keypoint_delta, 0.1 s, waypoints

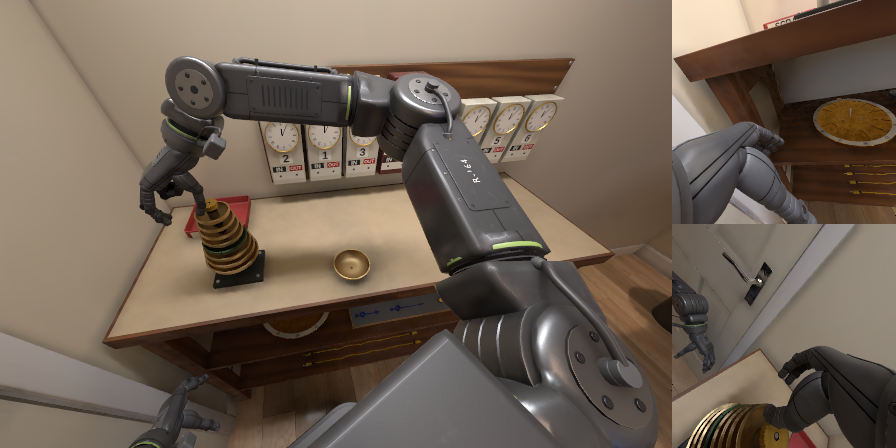R -258 256 290, 0 100 1, -92 0 -40, 38, tips 16 19 104, 20 69 105, 6 70 106, -8 34 56, -18 33 50. L -272 607 78, 35 90 25, 60 -1 -80, 81, tips 13 10 103, 18 -89 104, 3 -89 105, -11 -90 102, -24 -88 86. Base. Head -33 44. Camera 1312, 0 70 72, 100 0 0

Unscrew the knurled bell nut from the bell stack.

R512501512511501502488501493t501487501i500501500m500500500l500500500 L500500501500500500500500500 B500500500 E502499
